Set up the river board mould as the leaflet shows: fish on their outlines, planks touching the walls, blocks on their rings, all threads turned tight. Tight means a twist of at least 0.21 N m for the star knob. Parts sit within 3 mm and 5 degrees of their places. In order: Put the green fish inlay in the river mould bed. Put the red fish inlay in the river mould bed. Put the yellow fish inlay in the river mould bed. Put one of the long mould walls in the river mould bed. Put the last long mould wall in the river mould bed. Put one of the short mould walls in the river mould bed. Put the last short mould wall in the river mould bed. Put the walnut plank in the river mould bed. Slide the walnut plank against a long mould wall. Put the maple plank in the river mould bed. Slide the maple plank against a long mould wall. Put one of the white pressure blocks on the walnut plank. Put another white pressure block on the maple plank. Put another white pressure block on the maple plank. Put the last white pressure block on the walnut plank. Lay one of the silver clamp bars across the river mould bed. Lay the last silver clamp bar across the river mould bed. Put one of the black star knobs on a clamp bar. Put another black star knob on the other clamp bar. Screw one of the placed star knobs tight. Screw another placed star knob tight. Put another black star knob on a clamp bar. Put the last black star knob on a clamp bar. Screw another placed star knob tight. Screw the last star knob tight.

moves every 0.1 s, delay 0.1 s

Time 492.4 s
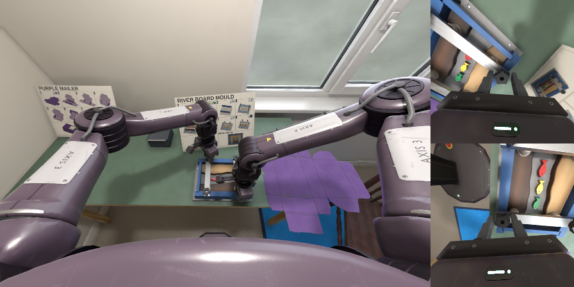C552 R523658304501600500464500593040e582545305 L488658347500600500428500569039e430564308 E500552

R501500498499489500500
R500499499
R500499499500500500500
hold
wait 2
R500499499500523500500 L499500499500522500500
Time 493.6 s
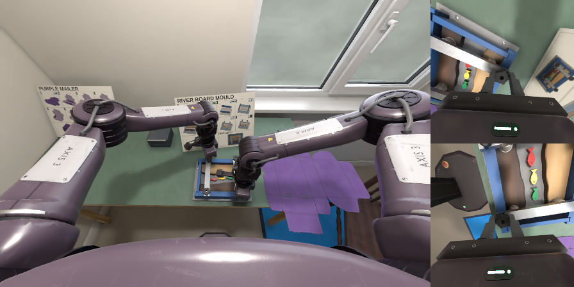C552 R522658304500600500530500595031e586552303 L488658347500600500483500599030e432558309 E500552

R499499499501556500500 L499500499500553500500
R500499499501555500500 L499500499500553500500e510484502
R500499500500555499500 L499500500500553500500
R500499500500555499500e501508499 L499500500500552500500
R500499500500555499500 L499500500500552500500
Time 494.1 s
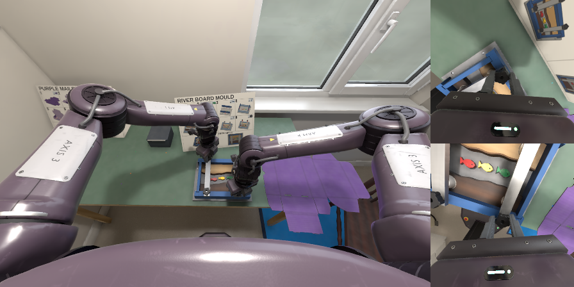C552 R522658304500600500598500521031e589559302 L488658347500600500574500567030e436549310 E500552

R500499500500555499500 L499500500500553500500
R500499500500555499500e501509498 L499500500500553500500e507494500
R500499500500556499500e497498501 L499500500500553500500e505500499
R500499499500556499500 L500500500500552500500e504501500
R500499499500555499500e499501501 L500500500500552500500e503502501
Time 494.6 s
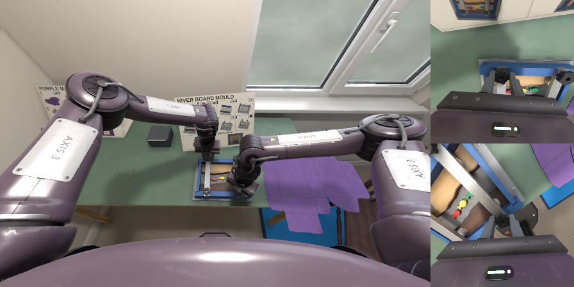C552 R522658304500600500566500425031e590562301 L488658346500600500596500473030e438546310 E500552

R501499499500555499500e497496502 L500500500500553500500e503502500
R501499499500555499500 L500500500500553500500e503502500
R501499499500555499500e499500501 L500500500500553500500e501505501
R501499499500554499500e497496502 L500500500500551500500e499506501
R500499499500547499500 L500500500500544500500e502503500
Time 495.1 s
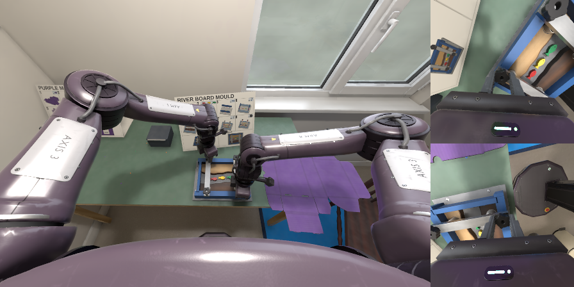C552 R523658304500600500469500405031e590561301 L488658346500600500530500405030e437546310 E500552

R500499499500538500500e500504499 L501500500500536500500
R500499499500528500500 L501500500500527500500e502501501
R500499499500519500500 L501500499500519500500
R500499499500511500500 L501500499500510500500e499505501
hold
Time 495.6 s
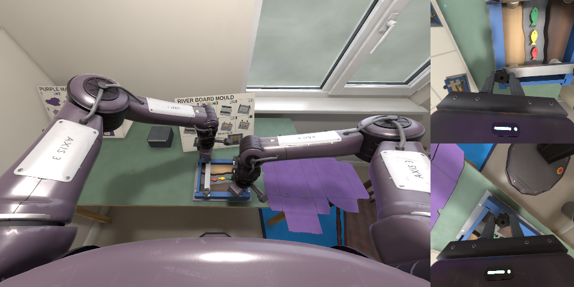C552 R523659304500600500424500435031e590563300 L487659346499600500478500402030e437547310 E500552

hold
R500499499500501500511 L501500499500502500511
hold
hold
hold
